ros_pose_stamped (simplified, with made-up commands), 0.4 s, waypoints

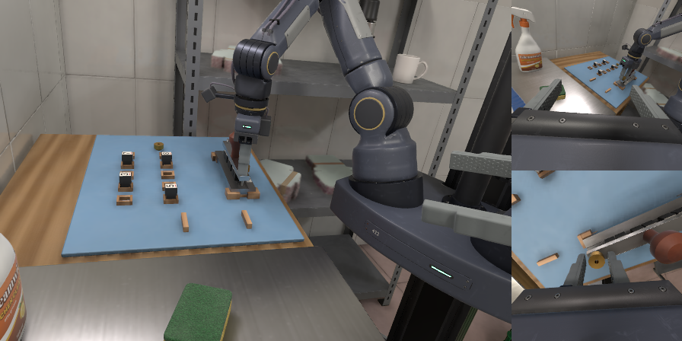R 323 -337 79, 0 0 -100, -69 -72 0, 34. L 419 97 262, 22 -96 -18, -96 -25 15, 110. Base. Camera 813 219 416, -62 -66 -42, -76 64 12
right_pose: {position: {x: 0.3234, y: -0.3371, z: 0.0792}, orientation: {x: 0.928, y: -0.373, z: -0.002, w: 0.000}}
right_gripper: {position: 0.0345}
left_pose: {position: {x: 0.4189, y: 0.0971, z: 0.2618}, orientation: {x: 0.636, y: -0.430, z: 0.470, w: 0.435}}
left_gripper: {position: 0.1100}
base: {forward: 0.0000, left: 0.0000, turn_left: 0.000}

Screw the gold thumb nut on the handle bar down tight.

right_pose: {position: {x: 0.3231, y: -0.3362, z: 0.0787}, orientation: {x: 0.927, y: -0.376, z: -0.002, w: 0.000}}
right_gripper: {position: 0.0205}
left_pose: {position: {x: 0.4181, y: 0.0971, z: 0.2621}, orientation: {x: 0.636, y: -0.430, z: 0.471, w: 0.434}}
base: {forward: -0.0001, left: 0.0001, turn_left: 0.000}
